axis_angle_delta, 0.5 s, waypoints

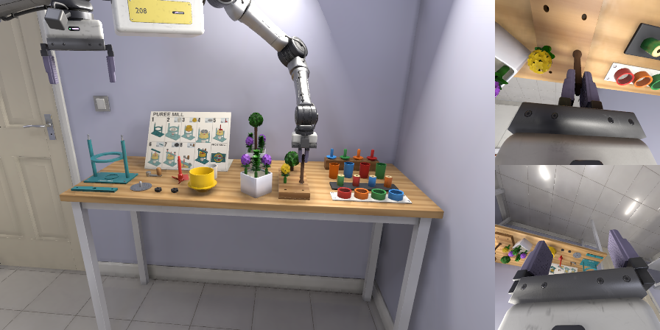R 534 -239 477, 0 0 -100, 0 -100 0, 94. L 286 473 138, 0 0 -100, 50 87 0, 12. Base. Camera 1245 -191 503, -87 38 -32, 40 92 -1

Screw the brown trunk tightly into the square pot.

right position: 0.0 0.1 0.0
left position: 0.7 -3.9 10.9; rotation: 0.01 -0.01 1.00 25.7; gripper: 0.0
base: 0.0 0.0 0.0
